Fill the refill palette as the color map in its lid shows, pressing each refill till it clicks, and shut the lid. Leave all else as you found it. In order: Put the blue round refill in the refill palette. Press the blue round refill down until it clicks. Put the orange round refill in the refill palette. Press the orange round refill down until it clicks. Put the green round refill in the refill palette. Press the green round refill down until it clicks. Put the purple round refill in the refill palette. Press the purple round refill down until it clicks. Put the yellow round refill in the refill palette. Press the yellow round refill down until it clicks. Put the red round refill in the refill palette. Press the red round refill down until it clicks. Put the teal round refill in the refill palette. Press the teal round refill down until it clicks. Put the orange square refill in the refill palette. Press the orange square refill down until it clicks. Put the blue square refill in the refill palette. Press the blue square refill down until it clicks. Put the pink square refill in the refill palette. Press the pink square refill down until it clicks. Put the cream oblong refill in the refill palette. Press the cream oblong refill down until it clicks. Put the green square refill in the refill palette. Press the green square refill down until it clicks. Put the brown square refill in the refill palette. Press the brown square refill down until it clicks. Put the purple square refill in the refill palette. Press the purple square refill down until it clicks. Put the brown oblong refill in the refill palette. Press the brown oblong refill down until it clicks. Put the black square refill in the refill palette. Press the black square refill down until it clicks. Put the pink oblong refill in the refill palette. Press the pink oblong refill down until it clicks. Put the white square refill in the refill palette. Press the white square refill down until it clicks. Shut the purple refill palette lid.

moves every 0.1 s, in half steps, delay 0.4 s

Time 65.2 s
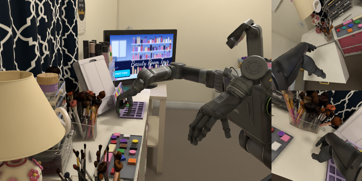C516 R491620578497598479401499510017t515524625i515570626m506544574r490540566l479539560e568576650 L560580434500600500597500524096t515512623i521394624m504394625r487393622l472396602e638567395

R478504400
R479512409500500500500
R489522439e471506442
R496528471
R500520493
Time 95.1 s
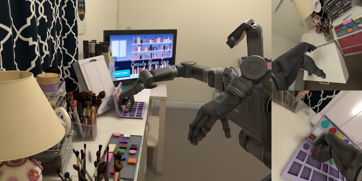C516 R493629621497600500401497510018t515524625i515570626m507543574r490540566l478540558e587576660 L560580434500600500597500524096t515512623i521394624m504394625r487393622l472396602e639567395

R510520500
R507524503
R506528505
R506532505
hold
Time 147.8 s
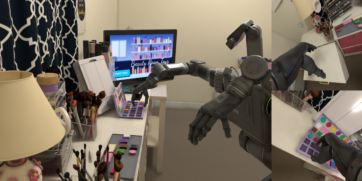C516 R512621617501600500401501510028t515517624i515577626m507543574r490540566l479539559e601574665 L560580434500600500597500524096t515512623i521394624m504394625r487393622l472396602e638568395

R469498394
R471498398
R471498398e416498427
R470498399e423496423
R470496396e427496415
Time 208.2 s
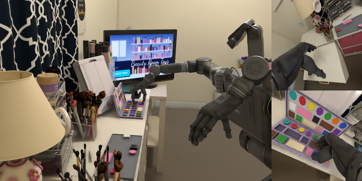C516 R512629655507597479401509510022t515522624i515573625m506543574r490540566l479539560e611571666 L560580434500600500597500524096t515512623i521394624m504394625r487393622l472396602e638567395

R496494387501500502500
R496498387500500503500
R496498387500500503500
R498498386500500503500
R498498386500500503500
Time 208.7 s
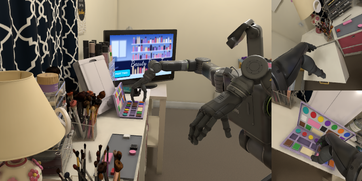C516 R512621640508597478401510510029t515517624i515578626m506543574r490540566l479539560e609571666 L560580434500600500597500524096t515512623i521394624m504394625r487393622l472396602e638567395

R498500386500502503500
R496498387501502504500
R496498387e420514471
R498498386500500503500
R497496389499500506500
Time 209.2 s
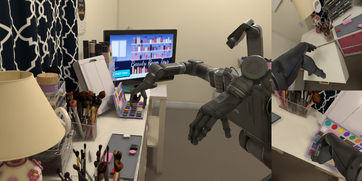C516 R511621607505598479401508510029t515517624i515577626m506543574r490540566l479539560e597573664 L560580434500600500597500524096t515512623i521394624m504394625r487393622l472396602e638567395

R499500388
R497498389500500503500
R497498389501500504500e413510427
R497498389
R499496388500500503500
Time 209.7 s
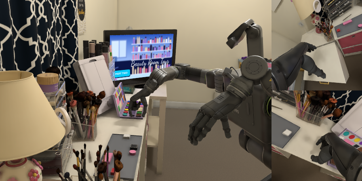C516 R509621580502598479401504511029t515517624i515577626m506543574r490540566l479539560e576578655 L560580434500600500597500524096t515512623i521394624m504394625r487393622l472396602e638567395

R499498388500500503500
R497498389e436504400
R497500389e444500395
R496502395e456502397
R497508404e466508404
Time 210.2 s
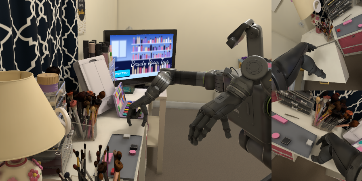C516 R508621547499598479401501511029t515517624i515577626m506543574r490540566l479539560e553581634 L560580434500600500597500524096t515512623i521394624m504394625r487393622l472396602e639567395

R500522434e481514432
R501530470
R501522492
hold
hold
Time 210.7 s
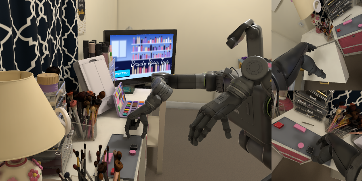C516 R507622519499598479401501511029t515517624i515577626m506543574r490540566l479539560e540583607 L560580434500600500597500524096t515512623i521394624m504394625r487393622l472396602e639567395

hold
hold
R501498504
R500498507
hold
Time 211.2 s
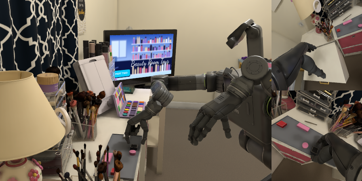C516 R507626516498598479401501511029t515517624i515577626m506543574r490540566l479539560e539585603 L560580434500600500597500524096t515512623i521394624m504394625r487393622l472396602e639567395

hold
hold
R502510503
R502522503
R502524503
R500516503t500503500i500496499
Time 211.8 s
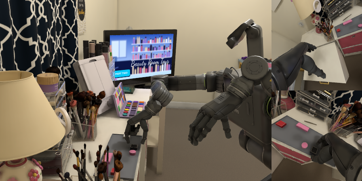C516 R507626517498598479401501511029t515517624i515577626m506543574r490540566l479539560e539585604 L560580434500600500597500524096t515512623i521394624m504394625r487393622l472396602e639567395

R500510503t500508500i500490499
Rt500512500i500488500
Rt500503500i500497500l500500499
Ri500499500l500499500
Rt500502499i500496499
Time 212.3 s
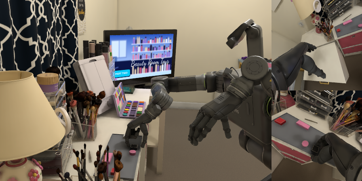C516 R507631517498598479401501511028t515517624i515576626m506543574r490540566l479539560e540588604 L560580434500600500597500524096t515512623i521394624m504394625r487393622l472396602e639567395

R501498502t501507499i501492499m500500497r500500498l500500498
R501494502r500500497l501500497
R502476503m500500497
R503456508t500507499i500493498m500500497r500500497l501501497
R502448533m500500497r500500497l500500497e504470529
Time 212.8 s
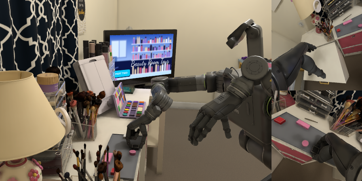C516 R507632517498598479401501511016t515525624i515567625m506543574r490540566l479538559e540588604 L560580434500600500597500524096t515512623i521394624m504394625r487393622l472396602e639567395

R499450564m500500497l500500498e513470557
R499468592t500508498m500500497r499501497l500501498e528482583
R499488606e540492594
R499498612m500501498e552496603
R499498612m500501498r500501499l500501499e560496597
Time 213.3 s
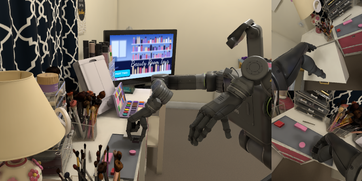C516 R507623521498598479401500511015t515525624i515566625m506544568r491540561l479539555e540584606 L560580433500600500597500524096t515512623i521394624m504394625r487393622l472396602e639567395

R500498610e565494591
R500498610e572490587
R500500610
R500498610500498500500
R500498610
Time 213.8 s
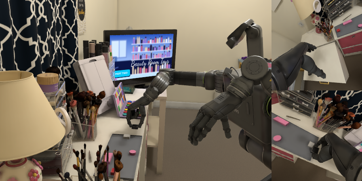C516 R506621550498598479401500511015t515526624i515566625m506544565r490541558l478541553e551582631 L560580434500600500597500524096t515512623i521394624m504394625r487393622l472396602e639567395

R499498609
R499498612
R499498609
R500498610
R500498610
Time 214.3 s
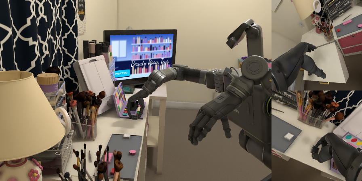C516 R506621576498598479400501510015t515526624i515566625m506545564r490542558l478541552e572579652 L560580434500600500597500524096t515512623i521394624m504394625r487393622l472396602e639567395

R500498610
R500498610
R499496609
R499500606e541496510
R501510598
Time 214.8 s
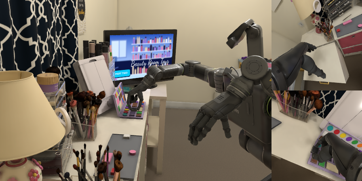C516 R505621609499598479400501510015t515526624i515566625m506545564r490542558l478541552e593575663 L560580434500600500597500524096t515512623i521394624m504394625r487393622l472396602e639567395

R500522583501500502500
R502534550
R502536520
R501522502
R500506497
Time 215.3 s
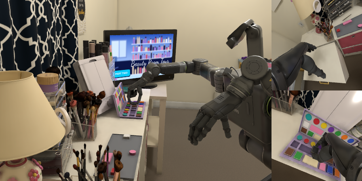C516 R504623636498598479400500510015t515526624i515566625m506545564r490542558l478541552e605572665 L560580434500600500597500524096t515512623i521394624m504394625r487393622l472396602e638567395

R500498497
hold
hold
hold
hold
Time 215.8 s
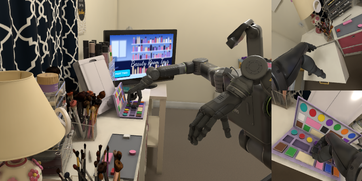C516 R504629641498598479400500510015t515526624i515566625m506545564r490542558l478541552e606572666 L560580434500600500597500524096t515512623i521394624m504394625r487393622l472396602e638567395

R502496496
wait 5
R502498499500498500500
R502500499t500505499i501494499
Rt500502500i500498500
R502500499t500499500i500501500
Rt500499500i500501500
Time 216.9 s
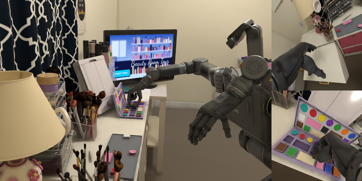C516 R505629641498598479400500510015t515526624i515566625m506545564r490542558l478541552e606572666 L560580434500600500597500524096t515512623i521394624m504394625r487393622l472396602e638567395

Rt500498500i500502500
Rt500498500i500502500
Rt500498500i500502500
Rt500498500
Rt500497500
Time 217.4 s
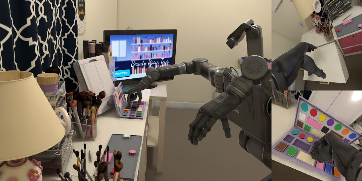C516 R505629641498598479400500509017t515524624i515568625m506545564r490542558l478541552e606572666 L560580434500600500597500524096t515512623i521394624m504394625r487393622l472396602e638567395

hold
Rt500499500i500501500m500499502r500500502l500500502
Rm500499503
hold
Rr500499501l500499501
hold
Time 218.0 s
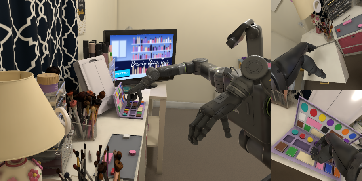C516 R505629641498598479400500509021t515521624i515570625m506544564r490542558l478541552e606572666 L560580434500600500597500524096t515512623i521394624m504394625r487393622l472396602e638567395

R502496499
R502486499
R504476499500500497500m500500502r500500502l501500501
R520480498499500488500m500500504l501500502
R534492496498502480500i500501500m500500502r500500504
R529504496498502484500m500500502r500500502l500500502
R518512497m500500502r500500502
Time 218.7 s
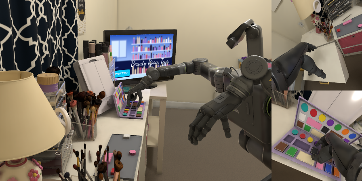C516 R505629641498598479400500509021t515521624i515571625m506543567r490541560l478540555e606572666 L560580434500600500597500524096t515512623i521394624m504394625r487393622l472396602e638567395

R510520500r500500502l500500502
R507524503m500500502
R507526503m500500502
R508528501m500500502l500499501
R507528503
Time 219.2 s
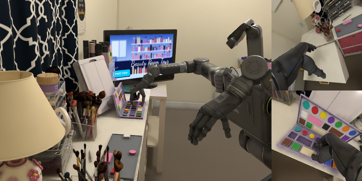C516 R510628640508597478401511510022t515521624i515572626m506543571r490540564l478540557e607571666 L560580434500600500597500524096t515512623i521394624m504394625r487393622l472396602e638567395

hold
hold
R508526501
R508524501i499502501
R507506500
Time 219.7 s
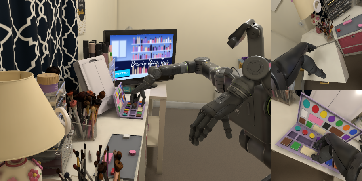C516 R510629640505597478401508510021t515521624i515571625m506543573r490540566l478539559e608571666 L561580434500600500597500524096t515512623i521394624m504394625r487393622l472396602e638567395

R504486495t500496500i499506501
R496462481i499506501
R490444458i500504500
R485458427i500500499
R479482402
R477496391501500502500i500499500
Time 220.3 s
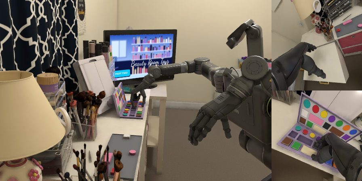C516 R511628639508597478401510510025t515519624i515575626m506543574r490540566l478539560e608571666 L560580434500600500597500524096t515512623i521394624m504394625r487393622l472396602e638567395

R475498390500500503500
R475498390500500503500
R475498390500500503500e424514473
R478498390501500504500
R477496389
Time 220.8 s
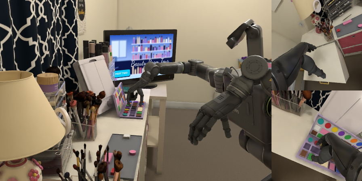C516 R506621617507597479401510510028t514517624i515577625m506543574r490540566l478539560e598573664 L560580434500600500597500524096t515512623i521394624m504394625r487393622l472396602e638567395

R478500390500500503500
R475498390
R478498390501502504500
R478496390e423508430
R477498391501500504500e427504425
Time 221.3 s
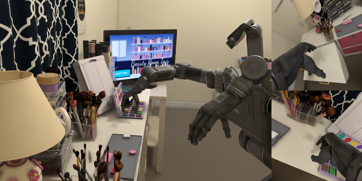C516 R499621587505598479401507510028t515517624i515577626m506543574r490540566l478539560e577578655 L560580434500600500597500524096t515512623i521394624m504394625r487393622l472396602e638567395

R477498391499500506500
R478500390
R478496390500500503500
R477496391501500504500
R478498393e456498401
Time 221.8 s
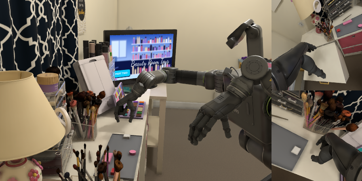C516 R492621558502598479401504511028t515517624i515577626m506543574r490540566l478539560e556580638 L560580434500600500597500524096t515512623i521394624m504394625r487393622l472396602e638567395

R478498393501502504500e464494398
R478496393e472496395
R477498391500500503500e478498390
R476500394e487496389
R477502399e495498390
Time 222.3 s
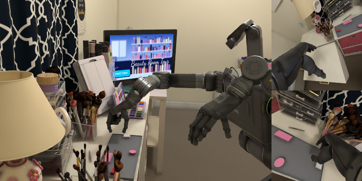C516 R486621528500598479401502511028t515517624i515577626m506543574r490540566l478539560e541582612 L560580434500600500597500524096t515512623i521394624m504394625r487393622l472396602e638567395

R479506405e502500393
R486522436e507510427
R494530470e506514464
R498524494
hold
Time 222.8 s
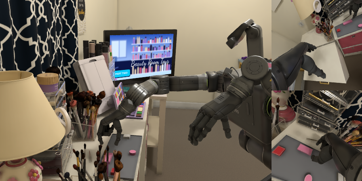C516 R479621499499598480401501511028t515517624i515577626m506543574r490540566l478539560e536581583 L560580434500600500597500524096t515512623i521394624m504394625r487393622l472396602e639567395

hold
hold
hold
hold
R501498504
R500498507
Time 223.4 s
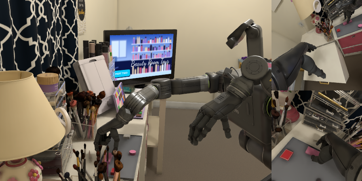C516 R478627493498598480401500511028t515517624i515577626m506543574r490540566l478539560e538583572 L560580434500600500597500524096t515512623i521394624m504394625r487393622l472396602e638567395

hold
hold
hold
R503508500
R503518500
R501522502
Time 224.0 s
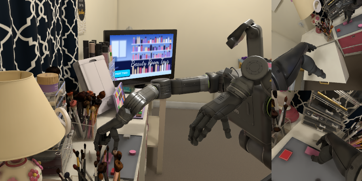C516 R478627493498598480401500511028t515517624i515577626m506543574r490540566l478539560e537583573 L560580434500600500597500524096t515512623i521394624m504394625r487393622l472396602e639567395

R501516502t500503500i500497500
R502510503t500508500i500491500
R502504503t500506500i500493500
Rt501505499i501494499m500500499r500500499l501500499
Rt501507499i501493498m500500497r500500497l501500497
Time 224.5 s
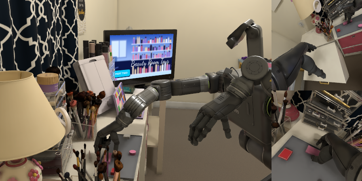C516 R478630493498598480401500511028t515517624i515576626m506543574r490540566l478539560e538585573 L560580434500600500597500524096t515512623i521394624m504394625r487393622l472396602e639567395

Rm500500497
Rt500504500m500500497r500500497l501500497
R501494502m500500497r500500497
R502476503t500504499m500500497l500500498
R503456508t500505499i500495499m500500497r500500497l500501498
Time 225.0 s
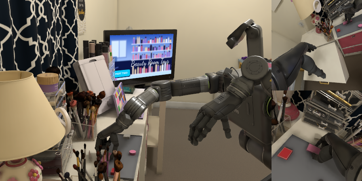C516 R478632493498598480401500511015t515526624i515568625m506543572r490540564l479539558e538586573 L560580434500600500597500524096t515512623i521394624m504394625r487393622l472396602e639567395

R507444534r500501498
R514450564m500501498l500501498
R517468593t501506499i501495499m500501498r499501499e496488594
R521488605r499501498l500501499e503496604
R523498611e512502610
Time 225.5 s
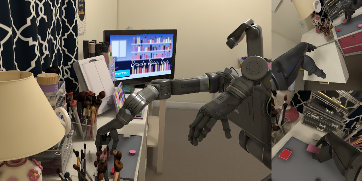C516 R478626494498598479401500511015t515526624i515567625m507543567r490540560l479540554e537584574 L560580434500600500597500524096t515512623i521394624m504394625r487393622l472396602e639567395

R523500611499498498500e521504608
R522500610e527504603
R522498610e534502599
R523500609e540500597
R522500610
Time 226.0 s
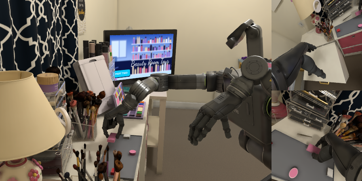C516 R483621519497598479401500511015t515526624i515567625m507544565r490542558l478541552e538581598 L560580434500600500597500524096t515512623i521394624m504394625r487393622l472396602e639567395

R521500608
R522498607
R523498609
R523498609
R522496610500498500500e577484573
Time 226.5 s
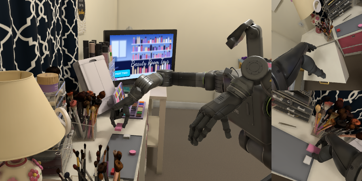C516 R488621545498598479401500511015t515526624i515567625m507544565r490542558l478541552e547582625 L560580434500600500597500524096t515512623i521394624m504394625r487393622l472396602e639567395

R522498607e579482566
R522498610e578484557
R522500607e576488549
R522498607e581486545
R522496607
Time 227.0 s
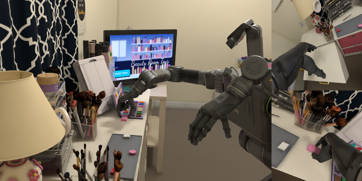C516 R494621577498598479400500510015t515526624i515567625m507544565r490542558l478541552e565580647 L560580434500600500597500524096t515512623i521394624m504394625r487393622l472396602e639567395

R523498609
R521500605
R520512596
R518522580
R512532548t500506499r500501499
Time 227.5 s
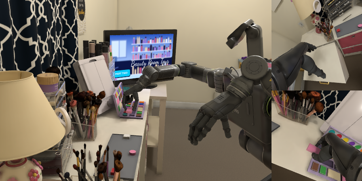C516 R499621603498598479400500510015t515526624i515567625m507544565r490542558l478541552e587576660 L560580434500600500597500524096t515512623i521394624m504394625r487393622l472396602e638567395

R506536518
R502524503
hold
hold
hold
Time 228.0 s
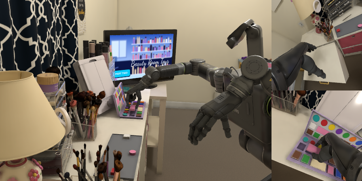C516 R503627626498598478400500510015t515526624i515567625m507544565r490542557l478541552e601573665 L560580434500600500597500524096t515512623i521394624m504394625r487393622l472396602e638567395

hold
hold
R501498494
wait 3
R503496500500498500500
R503496500500496500500
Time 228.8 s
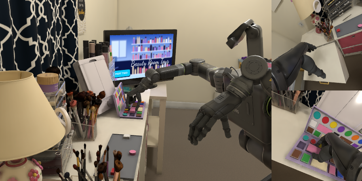C516 R503629626498598479400500510015t515526624i515567625m507544565r490542557l478541552e601573665 L560580434500600500597500524096t515512623i521394624m504394625r487393622l472396602e638567395

R502498499
R502500499t500505499i501496500
Rt500502500i500499500
R502500499t500499500i500500499
Rt500498500i500501500
